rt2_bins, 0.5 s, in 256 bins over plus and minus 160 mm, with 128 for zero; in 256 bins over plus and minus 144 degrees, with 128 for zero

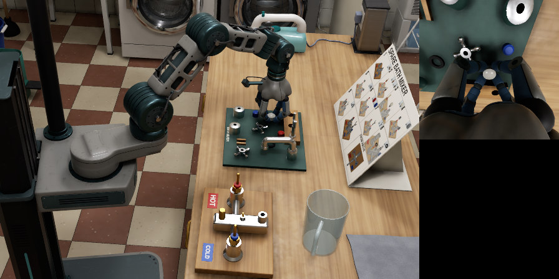R 635 223 37, 0 0 -100, 76 65 0, 22, tips 0 -20 157, 21 0 157, 0 21 157, -20 0 157. Base. Camera 187 -1316 1221, 12 77 -63, 99 -13 3

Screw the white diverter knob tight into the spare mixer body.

0 127 125 147 128 127 128 243 128 128 128 128 128 128 128 128 128 128 128 128 128 128 128
